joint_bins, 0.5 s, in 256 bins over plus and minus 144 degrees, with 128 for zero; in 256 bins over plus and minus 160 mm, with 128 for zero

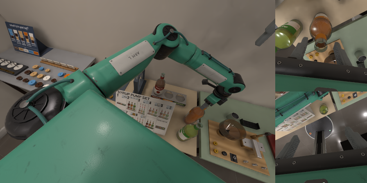R joints 137 33 -103 100 -50 97 -115, 485 -128 709, 0 0 -100, 0 -100 0, 110. L joints 95 -8 -118 68 107 -66 138, 596 -143 282, 0 0 -100, 92 -39 0, 62. Torso joints 771. Base. Head 35 54. Camera 116 40 831, 47 34 -81, 57 -82 0

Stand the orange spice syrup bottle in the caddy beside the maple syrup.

128 128 128 128 128 128 128 255 126 128 127 127 127 129 128 144 129 128 128 128 128 128
